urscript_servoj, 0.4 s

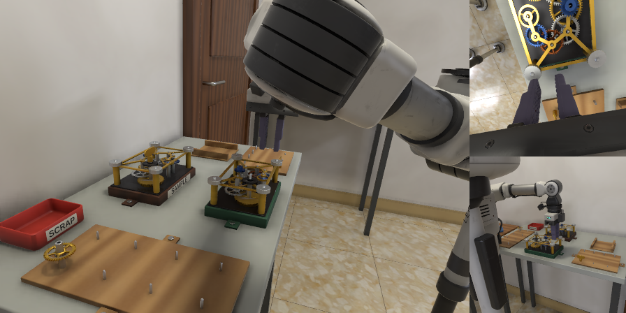R joints -49 107 72 129 66 92 8, 566 -116 108, 1 -1 -100, 100 -1 1, 21. Torso joints 525. Base. Camera 470 513 294, 25 -91 -33, -96 -29 6
servoj([-0.8638, 1.8672, 1.2578, 2.2505, 1.1506, 1.6104, 0.1342])
rq_move(207)
set_torso([0.525])
set_base([0.000, 0.000, 0.0000])

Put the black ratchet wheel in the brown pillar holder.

servoj([-1.1300, 1.7893, 1.1986, 2.2716, 1.1645, 1.7017, 0.3672])
